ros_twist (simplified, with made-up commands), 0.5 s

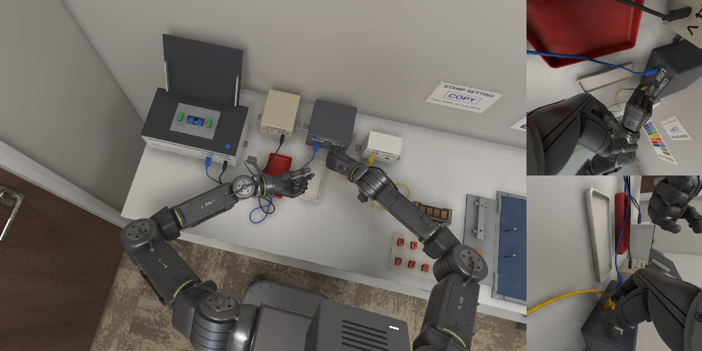R 616 11 41, 74 4 -67, -6 100 -2, 3, tips 14 28 104, 14 49 105, 6 38 53, -8 36 47, -18 35 42. L 504 85 128, 49 -79 38, 0 43 90, 13, tips 13 -22 105, 13 -57 105, 5 -36 62, -8 -34 56, -18 -33 50. Base. Camera 140 138 1159, 30 7 -95, 24 -97 1

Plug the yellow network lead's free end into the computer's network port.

right_twist: {linear: {x: 0.008, y: 0.000, z: 0.005}, angular: {x: 0.00, y: 0.00, z: 0.00}}
right_gripper: {position: 0.000}
right_thumb: {thumb_x: 0.000, thumb_y: 0.000, thumb_z: 0.000}
right_index: {index_x: 0.000, index_y: 0.000, index_z: 0.000}
right_middle: {middle_x: 0.000, middle_y: 0.000, middle_z: 0.000}
right_ring: {ring_x: 0.000, ring_y: 0.000, ring_z: 0.000}
right_little: {little_x: 0.000, little_y: 0.000, little_z: 0.000}
left_twist: {linear: {x: -0.001, y: 0.000, z: 0.000}, angular: {x: 0.00, y: 0.00, z: 0.00}}
left_gripper: {position: 0.013}
left_thumb: {thumb_x: 0.000, thumb_y: 0.000, thumb_z: 0.000}
left_index: {index_x: 0.000, index_y: 0.000, index_z: 0.000}
left_middle: {middle_x: 0.000, middle_y: 0.000, middle_z: 0.000}
left_ring: {ring_x: 0.000, ring_y: 0.000, ring_z: 0.000}
left_little: {little_x: 0.000, little_y: 0.000, little_z: 0.000}
cmd_vel: {linear: {x: 0.000, y: 0.000}, angular: {z: 0.000}}
